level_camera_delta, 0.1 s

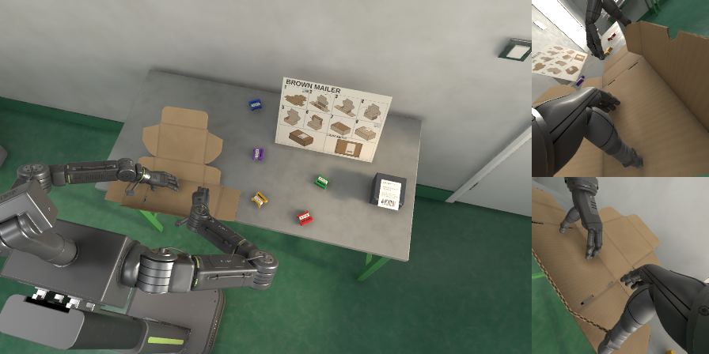R -293 1391 518, -2 99 14, -15 -14 98, 81, tips 7 -19 99, 18 88 105, 4 90 105, -10 90 102, -24 88 86. L -454 1444 603, 4 100 1, -100 4 -3, 81, tips 11 10 103, 18 -89 104, 2 -88 106, -11 -90 102, -24 -88 86. Base. Camera 2237, -2 91 41, 100 3 0

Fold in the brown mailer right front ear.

R459502525489501499499t507514506i500501500m500500500r500500499l500500500 L499507499499501501490t499496501i500500500m502507502 B500500500
